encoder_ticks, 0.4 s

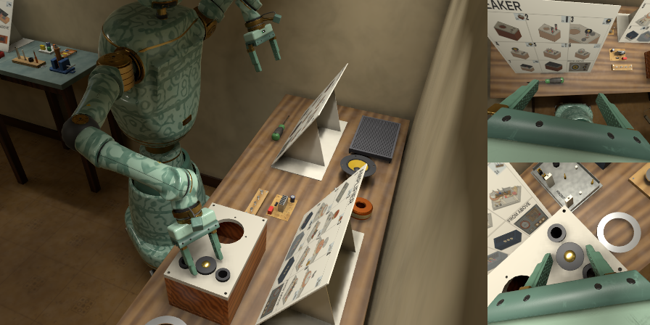R joints 97 70 -98 75 -123 66 19, 594 -565 146, 43 -19 -88, -42 -91 0, 64. L joints -19 136 54 137 -98 73 53, 409 167 331, 42 -7 -90, -16 -99 0, 110. Torso joints 273. Base. Camera 971 -1093 963, -36 70 -62, 88 47 0
3154,2841,939,2906,653,2795,2261,64,1834,3596,2664,3606,929,2877,2656,110,273,0,0,2048

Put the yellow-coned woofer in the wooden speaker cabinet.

3208,2839,954,2977,619,2901,2298,70,1833,3596,2663,3606,928,2877,2656,110,273,0,0,2048
